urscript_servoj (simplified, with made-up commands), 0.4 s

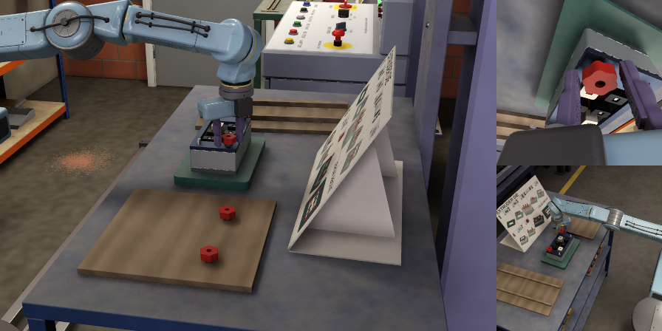R joints -10 76 -33 25 3 99 20, 787 51 99, 0 1 -100, -81 -59 -1, 37. Torso joints 577. Base. Camera 1025 -1158 615, -16 89 -43, 98 18 0
servoj([-0.1736, 1.3350, -0.5828, 0.4370, 0.0521, 1.7271, 0.3422])
rq_move(124)
set_torso([0.577])
set_base([0.000, 0.000, 0.0000])

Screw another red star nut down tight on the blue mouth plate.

servoj([-0.2096, 1.2460, -0.4856, 0.6318, 0.0061, 1.5911, -0.4602])
set_base([0.000, 0.000, 0.0001])
